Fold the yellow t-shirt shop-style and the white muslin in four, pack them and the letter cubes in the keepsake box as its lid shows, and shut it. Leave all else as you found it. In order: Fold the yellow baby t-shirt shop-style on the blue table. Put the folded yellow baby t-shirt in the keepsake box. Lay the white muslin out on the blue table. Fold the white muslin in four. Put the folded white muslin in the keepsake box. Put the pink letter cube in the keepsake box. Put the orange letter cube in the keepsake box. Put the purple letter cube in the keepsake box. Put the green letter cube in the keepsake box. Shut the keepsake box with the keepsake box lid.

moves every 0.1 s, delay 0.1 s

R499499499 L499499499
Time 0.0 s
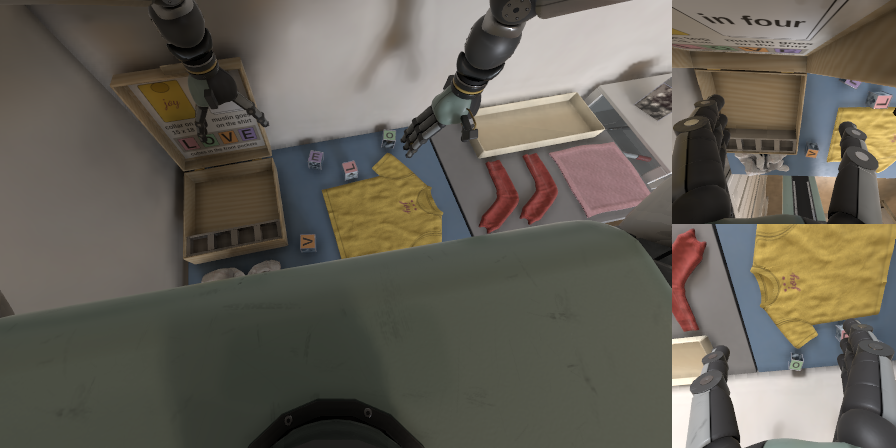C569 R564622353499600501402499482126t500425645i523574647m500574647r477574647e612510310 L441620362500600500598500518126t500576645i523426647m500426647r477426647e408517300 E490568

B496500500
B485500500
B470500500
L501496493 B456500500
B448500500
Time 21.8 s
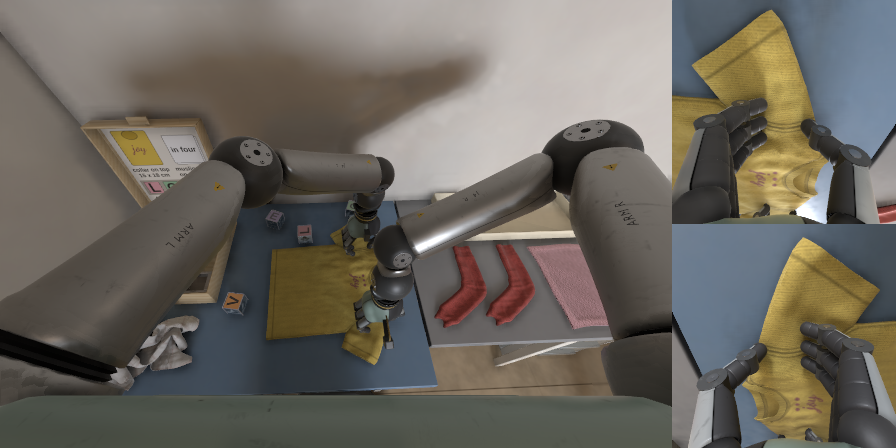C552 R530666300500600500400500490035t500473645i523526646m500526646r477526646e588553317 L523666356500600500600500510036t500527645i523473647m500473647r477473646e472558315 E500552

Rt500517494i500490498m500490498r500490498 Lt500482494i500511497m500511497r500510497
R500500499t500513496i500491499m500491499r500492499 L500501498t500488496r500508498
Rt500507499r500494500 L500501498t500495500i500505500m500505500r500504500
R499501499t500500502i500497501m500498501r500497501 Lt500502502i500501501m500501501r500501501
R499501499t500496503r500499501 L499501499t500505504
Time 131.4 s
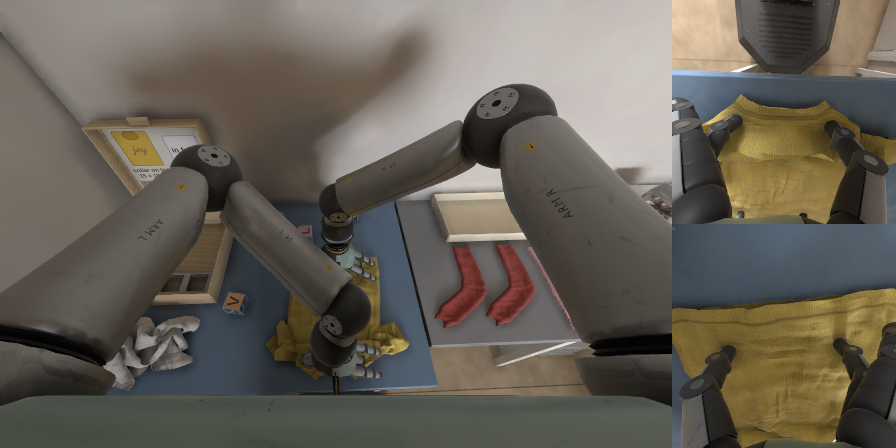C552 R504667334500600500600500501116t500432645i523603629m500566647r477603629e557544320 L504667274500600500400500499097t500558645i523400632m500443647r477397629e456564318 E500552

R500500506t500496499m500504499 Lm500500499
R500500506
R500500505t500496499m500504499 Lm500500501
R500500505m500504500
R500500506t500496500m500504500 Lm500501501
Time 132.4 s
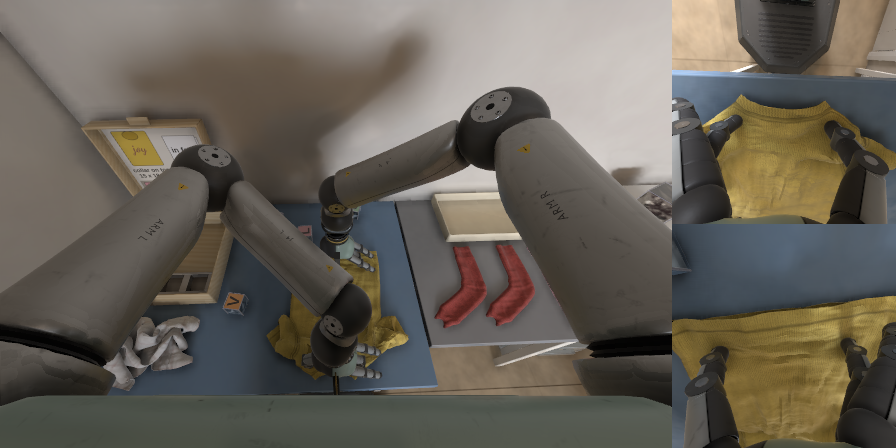C552 R504667341499600500600501501126t500424644i523603629m500574646r477603629e556545320 L504667274500600500400500499096t500558645i523400632m500444647r477397629e456564318 E500552

hold
Rt500505502i500499501m500493502r500499501
R501500500t500508503i500496504m500487504r500496504
Ri500494505m500487504r500492506
Ri500494505m500491503r500493506
Rt500504501i500494505r500494505 Lt500500499
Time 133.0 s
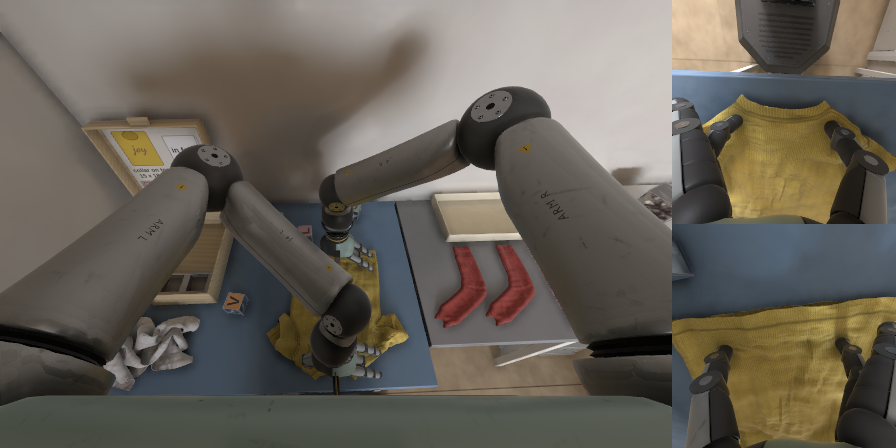C552 R504666341499600500600501501120t500429646i523597633m500567649r477596634e556544320 L504667274500600500400500499096t500558645i523400632m500444647r477397629e456564318 E500552

Rt500502501i500494505m500497501r500493505
Rt500501500i500493505m500498500r500497502
R500500498t500502500i500498501r500500499 L499500500t500499500i500497497m500501500
R501489498500501500500t500505501i500499500m500492502r500499501e506502500 L499490501i500498498
R502477498500504500500t500506501i500497502m500490502r500495503e512494500 L499479502500500500500t500498501i500497497
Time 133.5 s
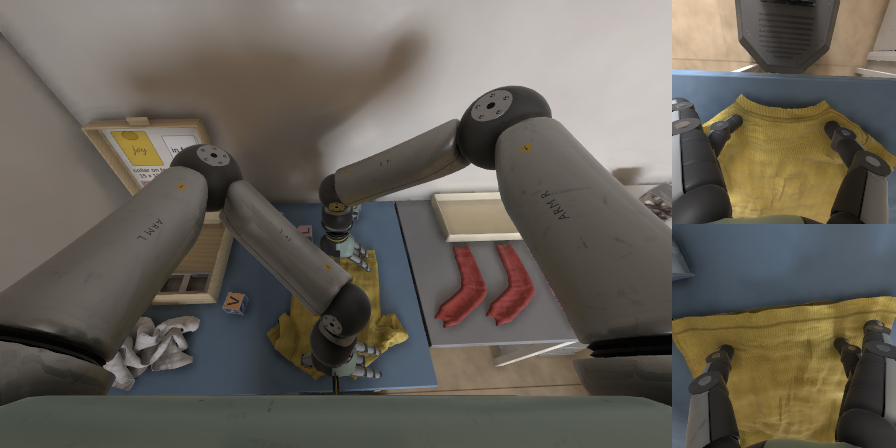C553 R504663341500600500600500500113t500432647i523591638m500563649r477592638e558544320 L503663274500600500400500499095t500557644i523401632m500444647r477397629e456562318 E500552

R501476499500509500500t500510502i500493504m500484503r500493504e511494500 L499479502t500499501i500497497
R499483499500515500500t500507501m500490501r500496503e505497500 L498487501t500495501i500498498m500507501r500502502
R497490498500518500500t500496497i500514489m500510496r500515489e502500500 L496493501500499499500t500500501i500497497m500501500r500500501
R496492500500518500500t500497497m500511496r500516488e499502500 L495494503t500497500m500503500
R496493500500518500500t500500497m500508496e499503500 L495494504500500499500t500497499m500503499
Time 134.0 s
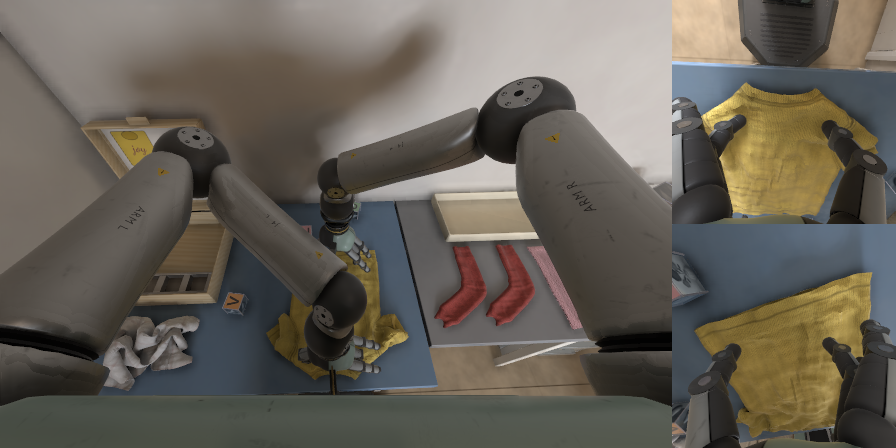C552 R503656341499600500596501474108t500435646i523597634m500561649r477598634e561542320 L502658276502600500400502498090t500555645i523402633m500447647r477397629e451557319 E500552

R496493500500517500500t500505499m500500498e498503500 L495495504t500495500
R495493500500518500500t500507499m500495499e497503500 L494496503500500499500t500497500m500504500r500499499
R494493499500518500500t500507500e496505500 L493496502500500498500t500496500m500505500
R493494499500518500500t500508500m500493500 L492496503t500494500m500505500r500498498
R493495500500518499500t500508500m500494500 L492496504500500499500t500491500m500505500
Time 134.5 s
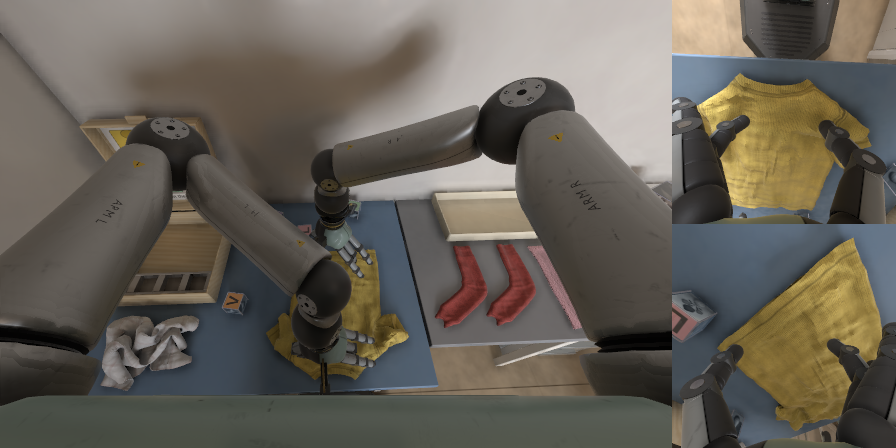C552 R500652341499600500582500442096t500444645i523602629m500557647r477600632e561542320 L498655278504600500400504499078t500549645i523402633m500454646r477399631e444554320 E500552

R493495500500517500500t500507500m500492500 L492497504t500491500m500505500
R493496500500518500500t500506500m500491500 L491497504500500499500t500492500m500505500
R493496501500518500500t500506500m500489500 L491497503t500494500m500505500
R492496500500517500500t500506500m500489500 L492498503500500499500m500505500
R492497500500518500500t500507500m500490500 L492498503500500498500t500496500m500505500
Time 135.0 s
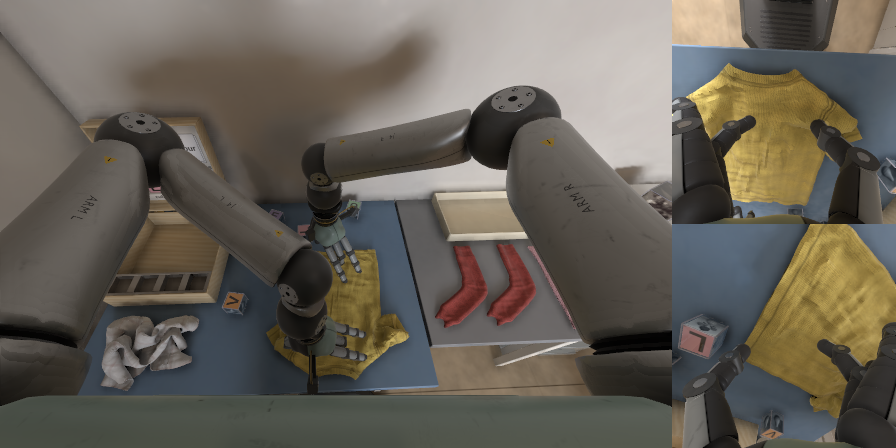C552 R496650342500600499558500419074t500452645i523602629m500543647r477600632e559545320 L494653280506600500400506499062t500540645i523402633m500461647r477400631e436552319 E500552

R493498500501518500500t500507500m500495500 L491498504t500495500m500505500
R492498500501518500500t500507500m500495500 L491499504500500499500t500495500m500505500
R493497501500518499500t500507500m500494500 L492499503500500499500t500495500m500505500
R493497501500518500500t500509500m500491500 L492499503t500495500m500505500
R493499500500518500500t500510500m500494500 L492499503500500499500t500495500m500505500
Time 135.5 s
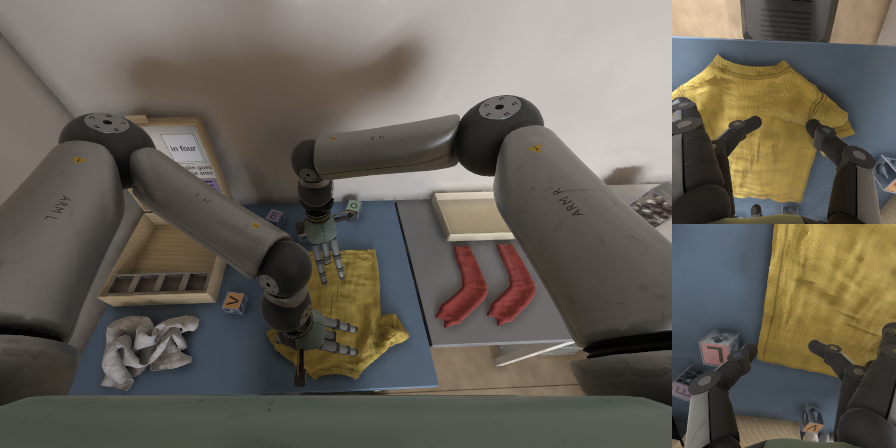C552 R492649343500600500527500404055t500461645i523602629m500534647r477600631e556548320 L489653283508600500400508499049t500534645i523402633m500467647r477400631e426552317 E500552

R494499500500518500500t500512500m500495500 L493499502t500494500m500505500
R494499500500518500500t500506500m500495500e492501500 L493499502500500499500m500505500
R495499500500518500500t500506500m500495500e491494500 L493499503500500498500t500496499m500505499r500498498
R495500500501518500500t500504500m500495500 L493500503t500498500m500501500
R494500500501517500500t500505499i500500501m500496499r500502498 L493501502500500499500m500501500r500497497
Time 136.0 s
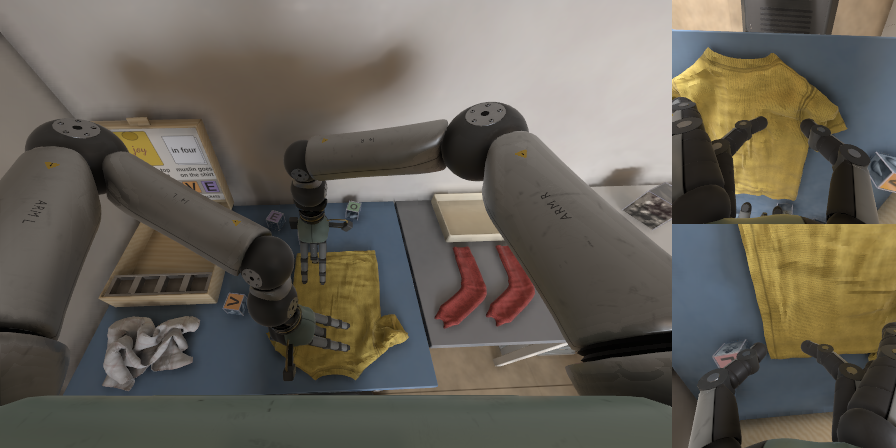C552 R489650343500600500492500400037t500472645i523602629m500526647r477600631e552549320 L485654285511599500401511499037t500528645i523402633m500474646r477400632e418553315 E500552

R495501500500518500500t500502499m500499500 L493500502500500498500
R495501500500518500500m500499500r500503497e492503499 L494500502
R496501501500518500500e492499499 L494500501500500499500r500496496
R495501501500518500500i500501498e491501499 L494500501500500498500
R495502500500518500500r500504496e492505499 L494500502
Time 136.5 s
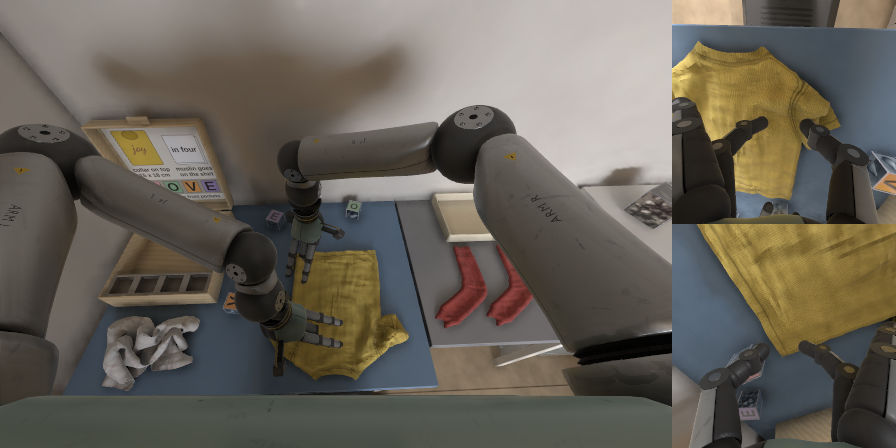C553 R485651344500600499459499409033t500474645i523601631m500524646r477600632e548550319 L481654286514599500401514499036t500528645i523402633m500474646r477400632e409553311 E500552

R495502500501518500500i500503497e493507500 L493501502500500499500
R495503500501518500500i500502498e493508499 L494502502500499498500
R495503501500518500500 L494501502
R496504500500518500500e492504498 L494502501500500499500
R496504500501518500500e492501498 L494502501500501498500
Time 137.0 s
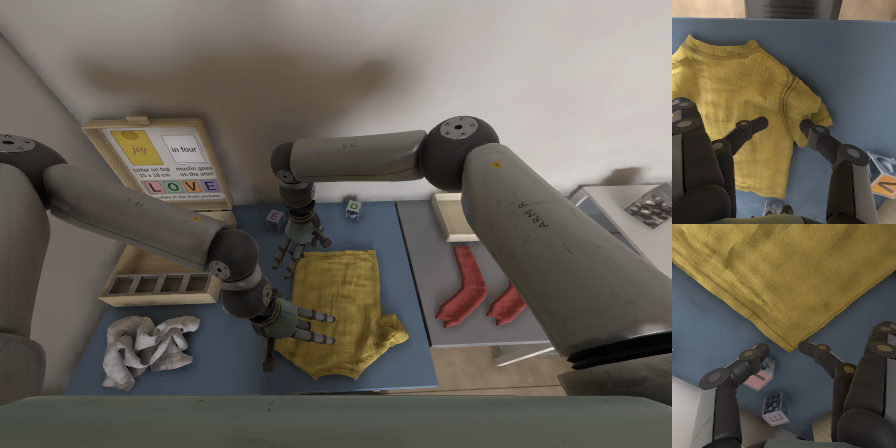C552 R482653345500600499430500428033t500474645i523599633m500524646r477600631e545553318 L477655288517599499401517498036t500528645i523402633m500474646r477400632e401554307 E500552

R495505500501517500500i500503498e492505497 L494502501
R495505500500518501500e493508499 L493502501501500499500
R496505501500518501500i500504496 L494502502501499498500
R496506501500518500500 L494502501
R495506500500518500500 L494502501500500499500e487499492
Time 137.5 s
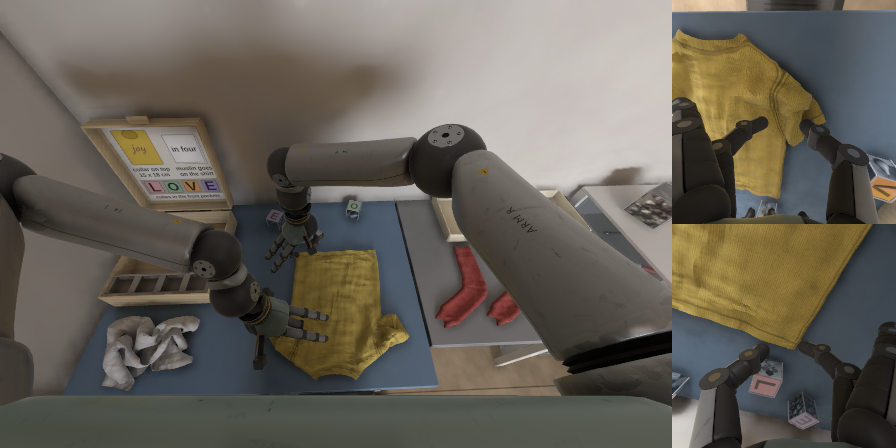C552 R479656346500600499409499459033t500474645i523602630m500524646r477600631e542556317 L473657289520598500402520498036t500528645i523402633m500474646r477400632e393555301 E500552

R495506500501517500500 L494503501500501498500e488498490
R495506501501518500500 L494504502500500498500e487501489
R495507500500518500500 L494504501
R496507500500517500500 L494503501500500499500
R498505500501511500500
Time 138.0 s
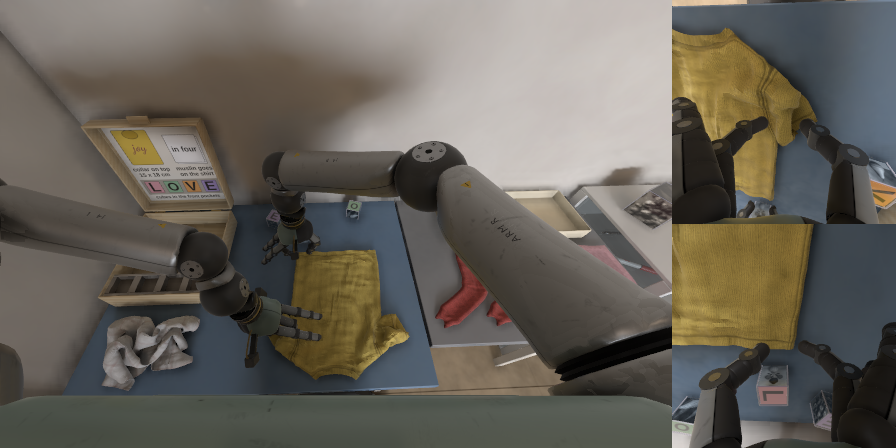C552 R476660346500600500401500489033t500474645i523602629m500524646r477600631e538562316 L470659290523597500403523499036t500528645i523402633m500474646r477400632e387555296 E500552

L500500499
hold
L501500499
hold
hold
